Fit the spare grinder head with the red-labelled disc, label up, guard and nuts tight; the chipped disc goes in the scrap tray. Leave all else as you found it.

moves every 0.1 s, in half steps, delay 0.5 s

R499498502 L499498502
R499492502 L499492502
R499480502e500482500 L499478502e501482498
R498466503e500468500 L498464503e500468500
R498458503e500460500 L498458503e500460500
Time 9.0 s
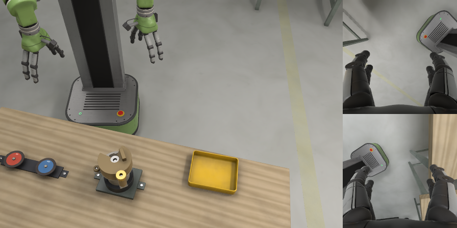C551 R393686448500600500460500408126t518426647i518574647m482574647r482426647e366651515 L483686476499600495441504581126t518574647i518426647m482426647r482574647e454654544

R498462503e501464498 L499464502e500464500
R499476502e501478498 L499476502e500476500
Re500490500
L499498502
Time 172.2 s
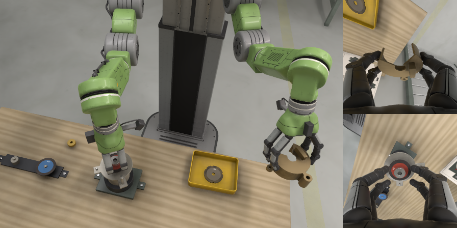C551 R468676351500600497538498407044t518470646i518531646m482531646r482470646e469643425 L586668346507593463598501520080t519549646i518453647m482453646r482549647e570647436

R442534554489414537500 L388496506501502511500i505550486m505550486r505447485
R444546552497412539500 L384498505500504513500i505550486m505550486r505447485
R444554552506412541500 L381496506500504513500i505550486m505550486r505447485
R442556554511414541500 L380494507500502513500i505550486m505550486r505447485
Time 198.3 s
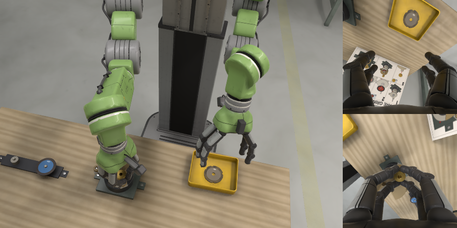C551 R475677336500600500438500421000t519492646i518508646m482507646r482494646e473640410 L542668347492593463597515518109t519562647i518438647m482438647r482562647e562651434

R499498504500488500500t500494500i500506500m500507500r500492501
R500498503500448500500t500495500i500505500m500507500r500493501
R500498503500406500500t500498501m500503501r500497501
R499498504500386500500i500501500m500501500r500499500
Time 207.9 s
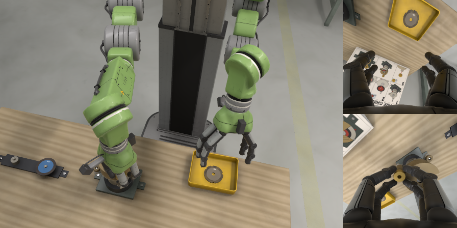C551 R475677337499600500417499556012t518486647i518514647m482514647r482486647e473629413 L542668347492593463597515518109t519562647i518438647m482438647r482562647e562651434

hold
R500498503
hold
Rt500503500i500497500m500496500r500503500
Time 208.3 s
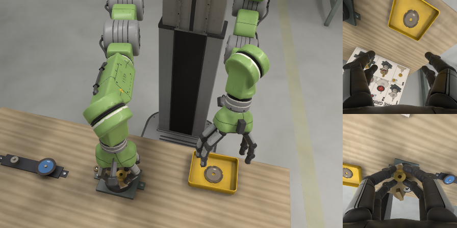C551 R475677337500600500406500467012t518486647i518514647m482514647r482486647e473625414 L542668347492593463597515518109t519562647i518438647m482438647r482562647e562651434

R499498502500502500500t500506500i500495500m500494500r500506500
R499498502500504500500i500495500m500494500
R499498504500504500500i500494500m500494500r500506500
R499500504500512500500t500500499i500499499m500499499r500506499
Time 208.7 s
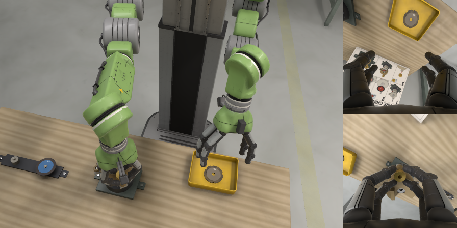C551 R475677337500600500407500463012t518486647i518514647m482514647r482486647e473625414 L542668347492593463597515518109t519562647i518438647m482438647r482562647e562651434

R500500503500552500500t500504498i500495498m500494497r500505498
R500500503500594500500t500507497i500492496m500491496r500507496
R499498504498614499500i500493497m500492497r500505497
R499498504499618502500i500493497m500492497r500505497
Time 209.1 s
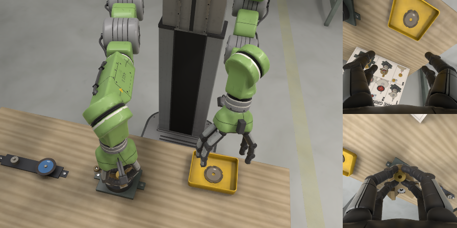C551 R475677337500600500406500465004t518490647i518510647m482509648r482490647e473625413 L542668347492593463597515518109t519562647i518438647m482438647r482562647e562651434

R500498503500618500500
R500498503500616500500
R499498504500616500500
R500498503500618500500
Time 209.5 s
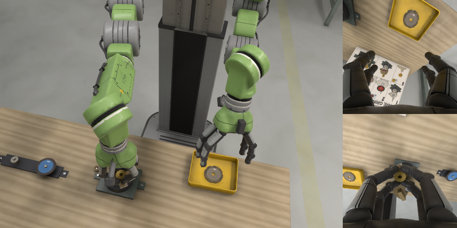C551 R475678337500600500403500523000t519492646i518508646m482507646r482493646e473628413 L542668347492593463597515518109t519562647i518438647m482438647r482562647e562651434

R499498502500618500500
R500498503500618500500
R499498504500618500500
R498498503500616500500
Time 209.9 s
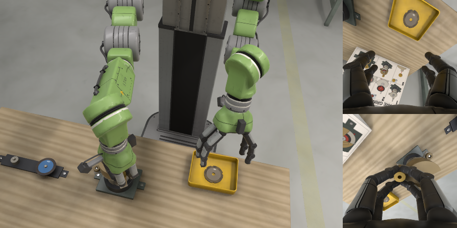C551 R475678337500600500465500594000t519493646i518508646m482506646r482493646e473631412 L542668347492593463597515518109t519562647i518438647m482438647r482562647e562651434

R498498503500616500500
R498498503500618500500
R499498504500618500500
R499498504500618500500
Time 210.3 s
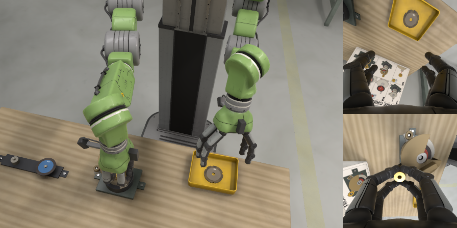C551 R475678337500600500541500591000t519493646i518507646m482506646r482493646e473634412 L542668347492593463597515518109t519562647i518438647m482438647r482562647e562651434

R499498504500618500500
R499498504500618500500
R499498504500616500500
R499498504500616500500
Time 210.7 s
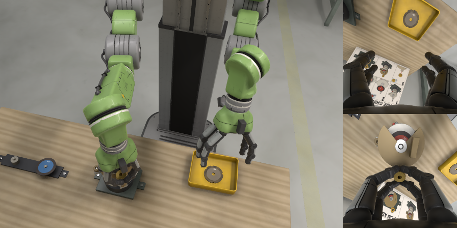C551 R475678337500600500596500527000t519493646i518507646m482506646r482493646e473637411 L543668347492593463597515518109t519562647i518438647m482438647r482562647e562651434

R499498504500618500500
R499498504498618499500
R499498504498618499500
R499498504500618500500
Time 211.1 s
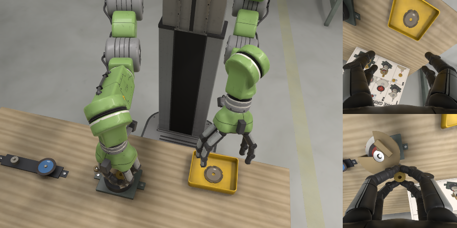C551 R475678336500600500582500443000t519493646i518507646m482506646r482493646e473639410 L542668347492593463597515518109t519562647i518438647m482438647r482562647e562651434

R499498504500616500500
R499498504500608500500
R499498504498568499500
R499496504498526499500
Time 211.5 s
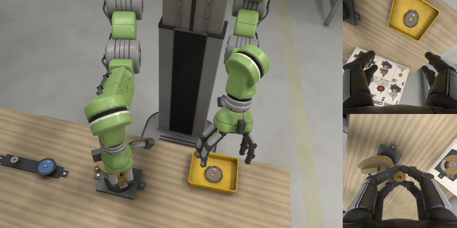C551 R475678336500600500508500400000t519493646i518508646m482506646r482493646e473640410 L542668347492593463597515518109t519562647i518438647m482438647r482562647e562651434

Ri500495498m500495498r500505498
Rt499503499i500496499r500504499
Ri500496498
R501498506500498500500t500501500i500498499m500498499r500502499
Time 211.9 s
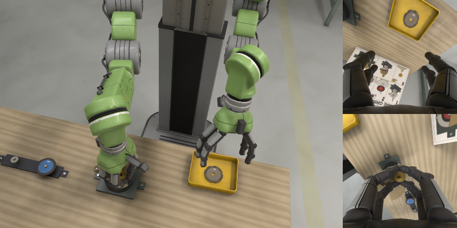C551 R475678336500600500440500420000t519493646i518507646m482506646r482493646e473640410 L542668347492593463597515518109t519562647i518438647m482438647r482562647e562651434

R502498504500496500500t500496500i500503500m500504500r500497500
R500496503500496500500t500493500i500506500m500507500r500493500
R499496504500488500500t499493500m500507500
R499496504500450500500i500505500m500507500r500494500
R500498503500410500500i500502500m500503500r500498500
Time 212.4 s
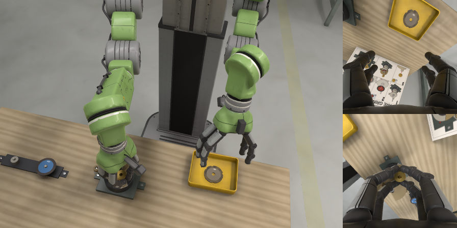C551 R475678337500600500439500421000t519493646i518508646m482507646r482493646e473641410 L542668347492593463597515518109t519562647i518438647m482438647r482562647e562651434

R499498502500392500500
R499500504500390500500m500499500
R499498504500390500500
R500496503500388500500
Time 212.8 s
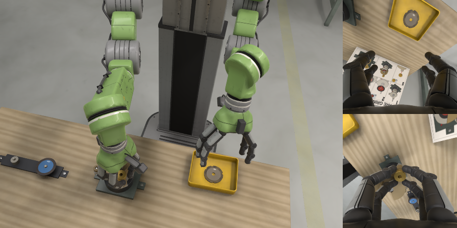C551 R475678337500600500453500412012t518486646i518514646m482514646r482486646e473640410 L542668347492593463597515518109t519562647i518438647m482438647r482562647e562651434

R499498504500388500500
R499498504500390500500
R500498503500390500500
R500498503500388500500
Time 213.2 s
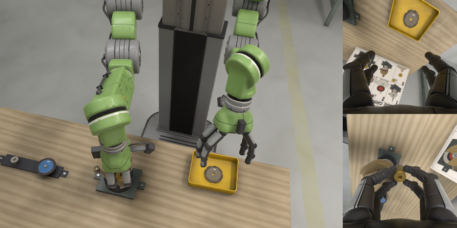C551 R475678337500600500542500409013t518485646i518515646m482514646r482486646e473639410 L542668347492593463597515518109t519562647i518438647m482438647r482562647e562651434

R499498504500388500500
R499500504500388500500
R499498502500390500500
R499498502500390500500
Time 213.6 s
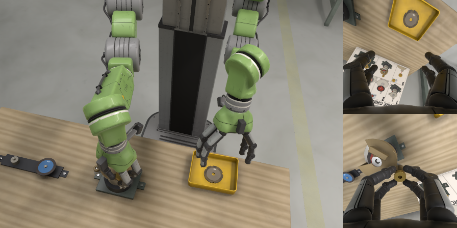C551 R475678337500600500592500460013t518485646i518515646m482514646r482486646e473638410 L542668347492593463597515518109t519562647i518438647m482438647r482562647e562651434

R500498503500390500500
R499498504498388499500
R499498504498388499500
R500498503500390500500
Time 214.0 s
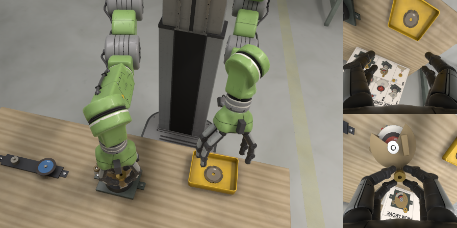C551 R475678337500600501591500542013t518485646i518515646m482514646r482486646e473636411 L542668347492593463597515518109t519562647i518438647m482438647r482562647e562651434

R500498503499390502500
R500498503500388500500
R500498503500388500500
R498498503498390499500
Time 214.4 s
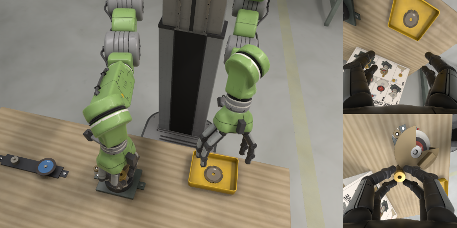C551 R475678337500600500530500595013t518485646i518515646m482514646r482486646e472633412 L542668347492593463597515518109t519562647i518438647m482438647r482562647e562651434

R499498504498390499500
R499498504500390500500
R500500503500388500500
R499498502500396500500
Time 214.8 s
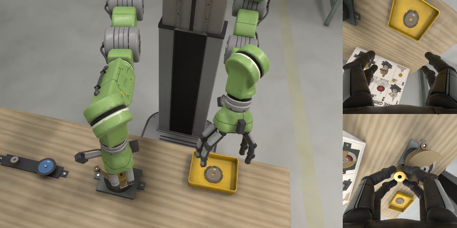C551 R475678337500600501449499586013t518485646i518515646m482514646r482486646e473630412 L542668347492593463597515518109t519562647i518438647m482438647r482562647e562651434

R499498502500436500500
R500498503500478500500
R500498503498496499500
hold
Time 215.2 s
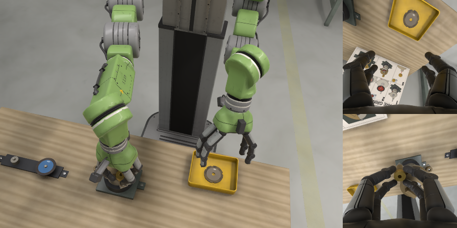C551 R475678337500600500402500520013t518485646i518515646m482514646r482486646e473627413 L542668347492593463597515518109t519562647i518438647m482438647r482562647e562651434

hold
R499498504500502500500t500502500i500498500m500498500r500502500
R499498504500504500500t500504500i500496500m500496500r500504500
R499498502500506500500t500504500m500496500
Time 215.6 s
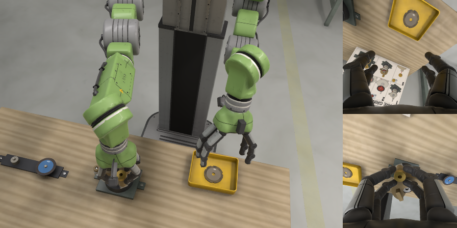C551 R475678337500600500400500491013t518485646i518515646m482514646r482486646e473625413 L542668347492593463597515518109t519562647i518438647m482438647r482562647e562651434

R499498502500512500500t500504500i500496500m500496500r500504500
R500498503500548500500t500504500i500496500m500496500r500504500
R499498504500586500500t500499500i500496500m500501500r500504500
R498498503500602500500t500502499i500498499m500497499r500502499
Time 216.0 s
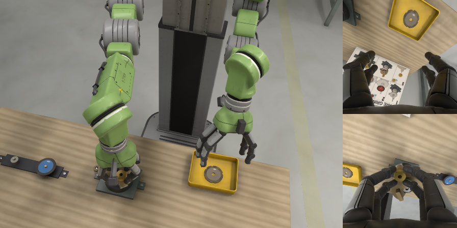C551 R475678337500600500400500493010t518487646i518513646m482513646r482487646e473626414 L542668347492593463597515518109t519562647i518438647m482438647r482562647e562651434

R499498504500606500500t500506497i500494497m500492496r500506497
R499498504500606500500t500510496i500491495m500487494r500510495
R500498503500606500500i500490496
R500498503500606500500m500490496
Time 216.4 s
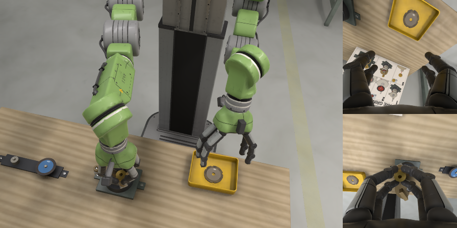C551 R475677337500600500404500527003t518490647i518509646m482510647r482491646e473627413 L542668347492593463597515518109t519562647i518438647m482438647r482562647e562651434

R500496503500606500500
R500496503500606500500
R500498503500608500500
R499498502500606500500
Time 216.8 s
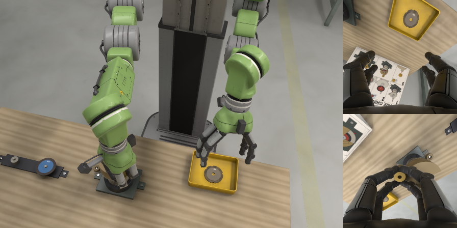C551 R475678337500600500461500592000t519493645i518506645m482506645r482493645e472631413 L542668347492593463597515518109t519562647i518438647m482438647r482562647e562651434

R498498503500606500500
R499498504500606500500
R498498503500606500500
R498498503500606500500
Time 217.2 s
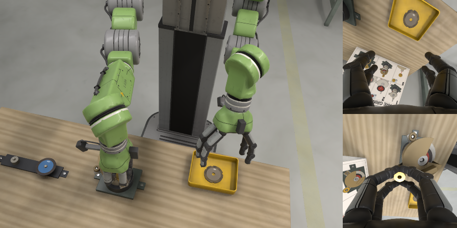C551 R475678337500600500530500595000t519493645i518506645m482506645r482493645e473634412 L542668347492593463597515518109t519562647i518438647m482438647r482562647e562651434

R498498503500606500500
R499498504500606500500
R499498504500604500500
R499498504501590498500
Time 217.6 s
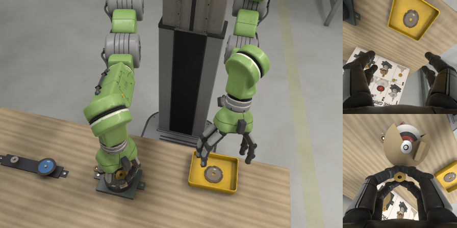C551 R475678337500600500593500537000t519493645i518506645m482506645r482493645e473636411 L542668347492593463597515518109t519562647i518438647m482438647r482562647e562651434

R499498504501576498500
R499498504500568500500t500504498i500494497m500493497r500507497
R499496504500566500500t500504499i500495498m500494498r500506498
R499498504500566500500t500503499
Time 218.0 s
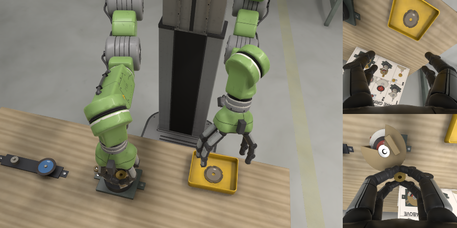C551 R475678336500600500595500469000t519493645i518506645m482506645r482493645e473638411 L542668347492593463597515518109t519562647i518438647m482438647r482562647e562651434

R499498504500566500500t499504498i500494497m500493497r500507497
R499498504500566500500i500494498r500506498
R499498504500566500500t500504499
R499496504500566500500i500495498
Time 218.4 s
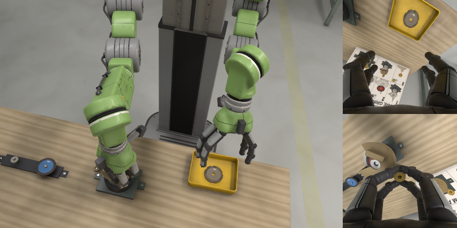C551 R475678336500600500561500420000t519493646i518506646m482507646r482493645e473639410 L542668347492593463597515518109t519562647i518438647m482438647r482562647e562651434

R499498504500566500500t500505498i500494497r500506497
R499498504500566500500t499506498i500493497m500490497r500507497
R499496504499568502500t499507497i500492497m500489496r500508497
R499496504497568500500i500492496m500488495r500508496
